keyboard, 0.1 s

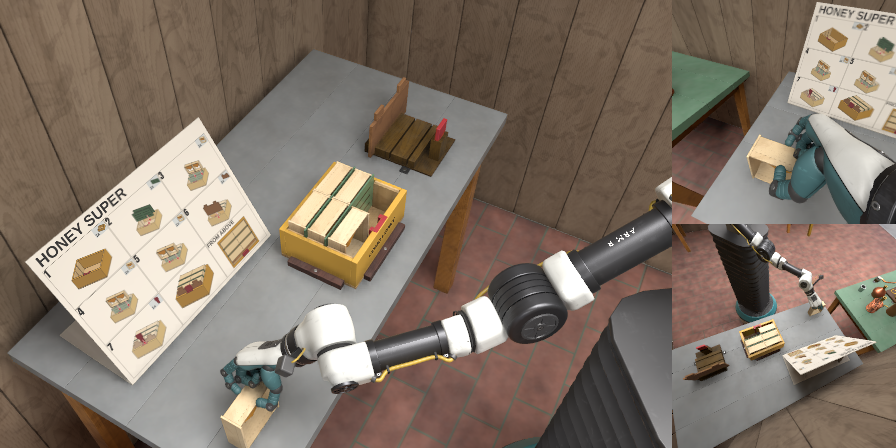R -152 1065 509, -24 87 -42, -87 0 49, 19, tips 17 23 107, 17 70 108, 7 44 69, -10 40 61, -21 40 55. Base. Camera 1163, 0 76 65, 100 0 0

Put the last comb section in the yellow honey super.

> r2 x15 index 0 -1 0 little 0 0 -1
